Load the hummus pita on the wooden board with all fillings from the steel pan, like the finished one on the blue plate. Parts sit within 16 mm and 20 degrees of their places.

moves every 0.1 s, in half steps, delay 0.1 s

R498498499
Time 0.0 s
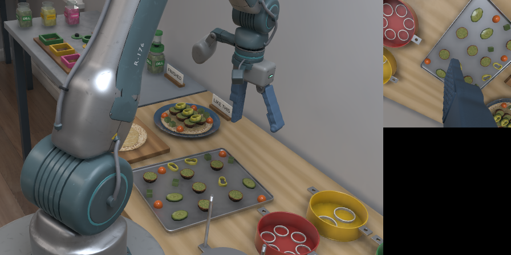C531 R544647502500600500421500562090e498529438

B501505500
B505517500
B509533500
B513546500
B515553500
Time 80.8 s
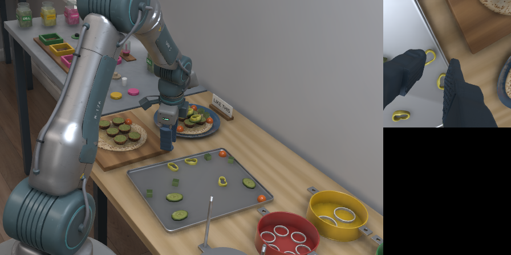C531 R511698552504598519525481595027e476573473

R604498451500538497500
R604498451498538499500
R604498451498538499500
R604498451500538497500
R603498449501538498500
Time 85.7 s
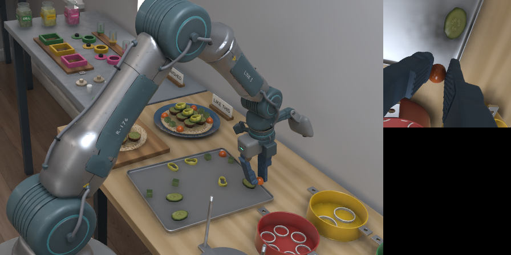C531 R564700525516598510582481554018e498579467

R390480540500468500500
R390492540500468500500
R388498539500468500500
R388498539500470503500
R387498541500470503500
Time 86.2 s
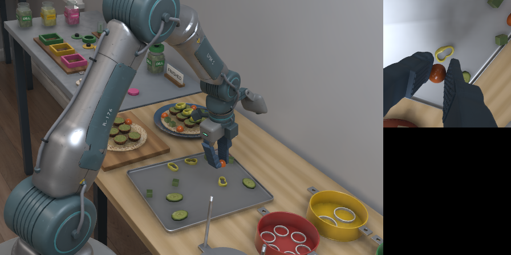C531 R536698536513598514564481574018e485573468

R387498541500468503500
R387498541502468501500
R388498539502470501500
R390498540502470501500
R390498540500468503500
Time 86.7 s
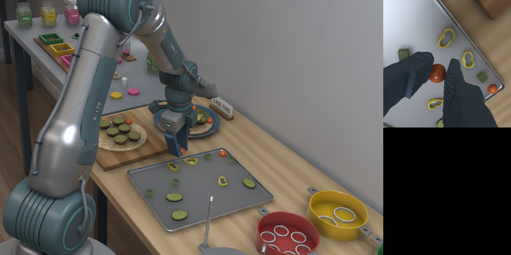C531 R508698546509598517541481589018e473571471

R390498540500468503500
R388498539500468503500
R388498539502470501500
R390500540502470501500
R390504540500468503500
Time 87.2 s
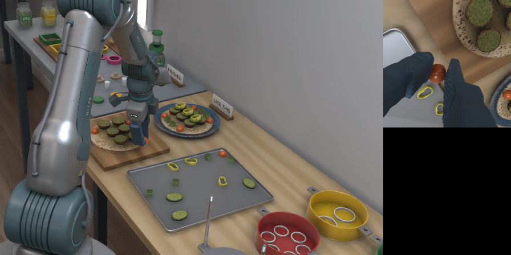C531 R480698557504598519516481597018e463572475

R397510538500468503500
R410516533500472503500
R432516521502476501500
R455514514502482501500
R475508506
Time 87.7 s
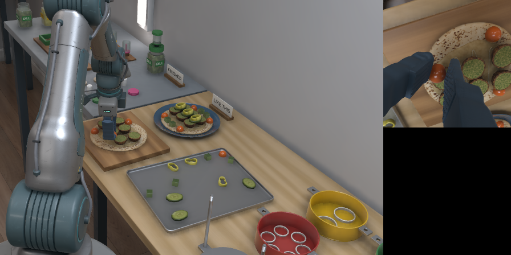C531 R459702565500598519493481598018e456575481

hold
hold
hold
hold
hold
R502496497500498500500
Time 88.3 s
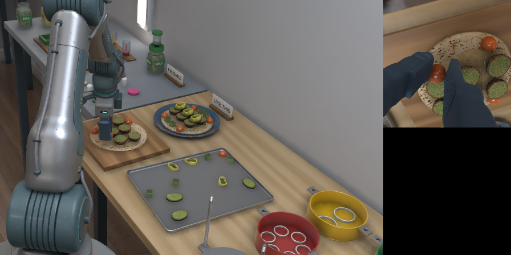C531 R458703565499598519492481598018e456575482

hold
R502496497
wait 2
R499508494
R499520494
R498530496
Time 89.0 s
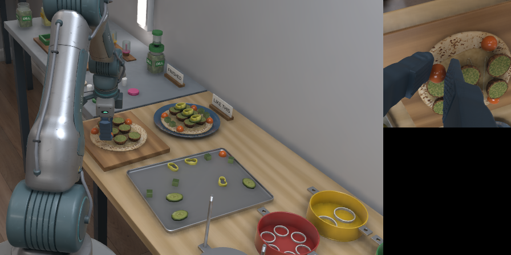C531 R459704565499598519491481598018e456576483

R500532497
R500526497
R501514496
R500504497
hold
